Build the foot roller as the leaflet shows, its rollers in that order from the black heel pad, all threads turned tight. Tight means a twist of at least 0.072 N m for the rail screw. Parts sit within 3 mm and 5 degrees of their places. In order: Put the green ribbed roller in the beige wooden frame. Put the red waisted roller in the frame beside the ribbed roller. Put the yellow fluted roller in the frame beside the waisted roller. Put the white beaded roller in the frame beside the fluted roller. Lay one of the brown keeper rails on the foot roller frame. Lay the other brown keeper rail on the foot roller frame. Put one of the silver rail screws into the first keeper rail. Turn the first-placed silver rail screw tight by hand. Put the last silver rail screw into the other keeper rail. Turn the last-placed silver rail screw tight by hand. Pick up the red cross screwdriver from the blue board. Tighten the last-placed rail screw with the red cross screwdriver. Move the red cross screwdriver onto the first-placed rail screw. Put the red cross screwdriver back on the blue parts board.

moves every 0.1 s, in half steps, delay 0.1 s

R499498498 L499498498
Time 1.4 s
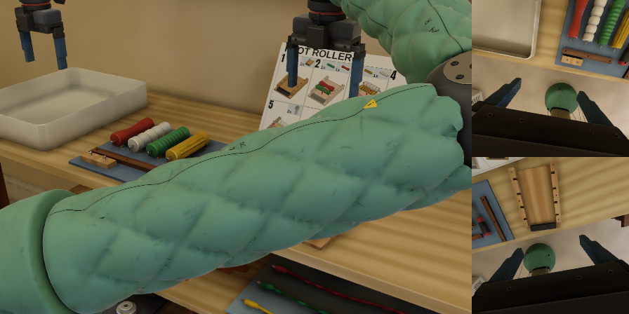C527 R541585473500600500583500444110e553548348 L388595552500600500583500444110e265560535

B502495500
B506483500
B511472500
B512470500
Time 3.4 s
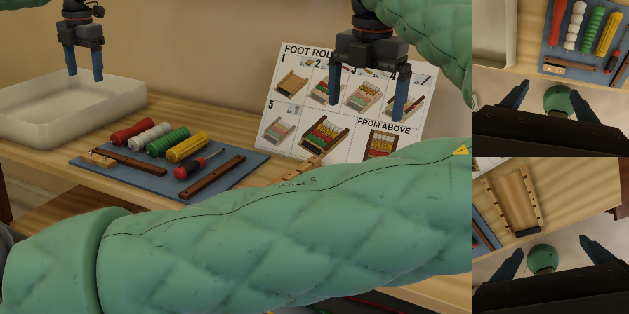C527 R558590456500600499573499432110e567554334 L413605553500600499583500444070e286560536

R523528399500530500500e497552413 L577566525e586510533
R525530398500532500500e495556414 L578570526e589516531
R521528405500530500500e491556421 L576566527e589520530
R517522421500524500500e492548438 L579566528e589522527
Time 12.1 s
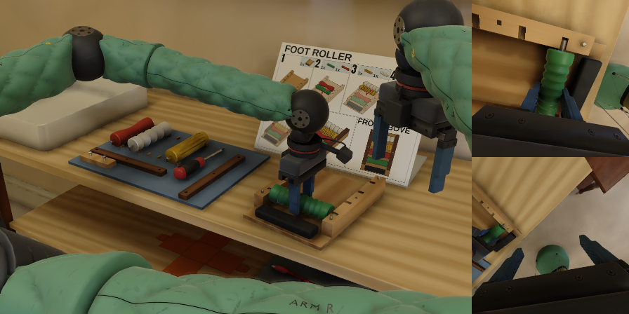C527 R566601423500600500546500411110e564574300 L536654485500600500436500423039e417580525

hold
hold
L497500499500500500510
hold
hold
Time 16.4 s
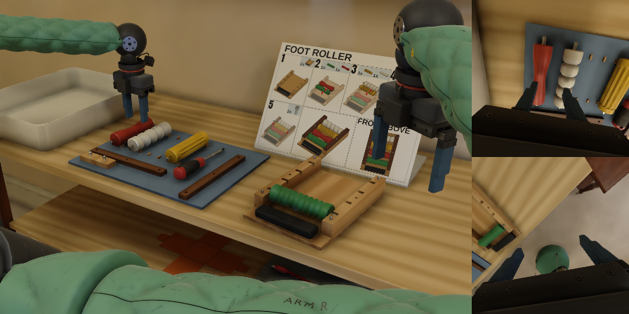C527 R566601423500600500546500411110e564574300 L432642583500600499581500442049e311573547

L490498507502496499500
hold
hold
hold
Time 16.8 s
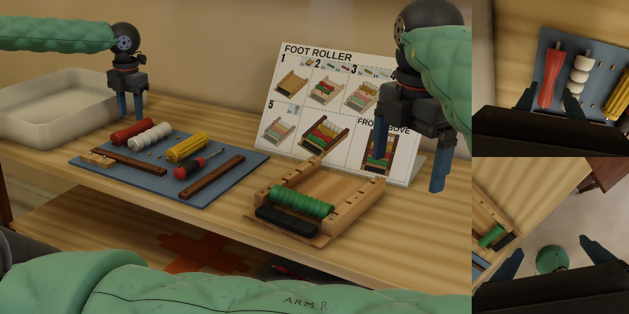C527 R566601423500600500546500411110e564574300 L429642586500600500584500446049e309573546

hold
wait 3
L498520501500500500505
L496540502
L496550500
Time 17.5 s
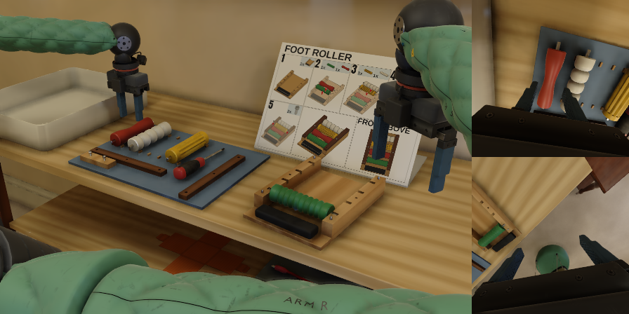C527 R566601423500600500546500411110e564574300 L429644586500600500584500446049e309574547

L497550499500502500500e517520507
L497538499
L497526499500500500500
L497512499
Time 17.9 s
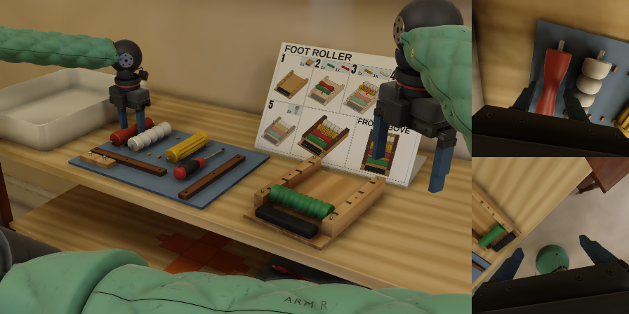C527 R566601423500600500546500411110e564574300 L429654586500600500583500445054e310578547

hold
hold
L497498499500500500460
L497498499500500500460
L497498499500500500460
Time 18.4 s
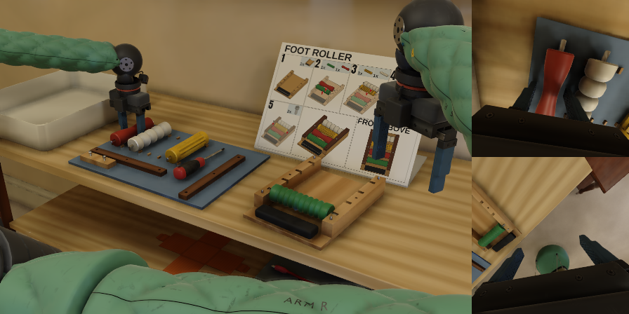C527 R566601423500600500546500411110e564574300 L429656586500600500584500445054e310579548

L499498498500500500460
L499496498500500500471
hold
hold
hold
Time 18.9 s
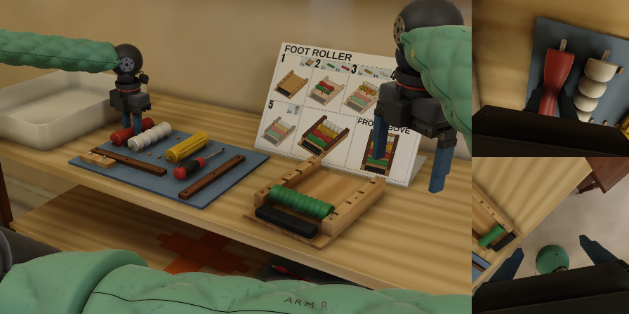C527 R566601423500600500546500411110e564574300 L429656586500600500584500445029e310579548

L497464499
L499430498
L515412485500508500500e520466499
L532414471500516500500e535466502
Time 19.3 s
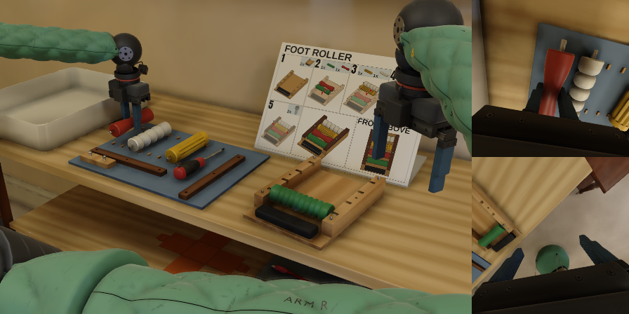C527 R566601423500600500546500411110e564574300 L430647585500600500583500445029e309577547

L557442454500524500500e556476506
L575476441500530500500e571488510
L581494436500534500500e581498511
L582498433500536500500e580502509
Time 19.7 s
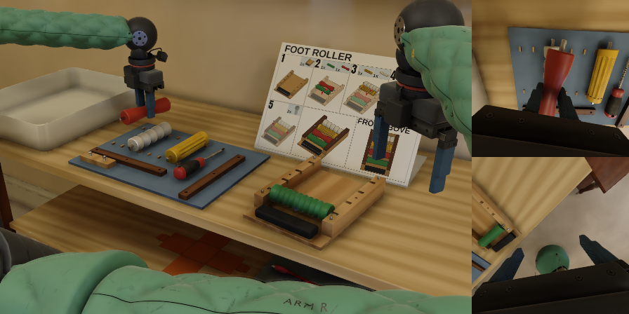C527 R567601423500600500546500411110e564574300 L444637575500600500571500429029e319570548

L583498431499536498500e586502508
L583496431499536498500e587502506
L580494434500534500500e590500502
L582496433500534500500e593506500
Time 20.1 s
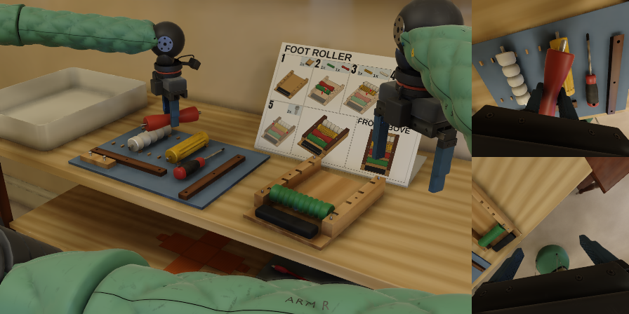C527 R566601423500600500546500411110e564574300 L463637560500600500548500413029e334569549

L580498434499534498500e591504497
L582498433499536498500
L580496434502536499500
L582496433502536499500e595510487
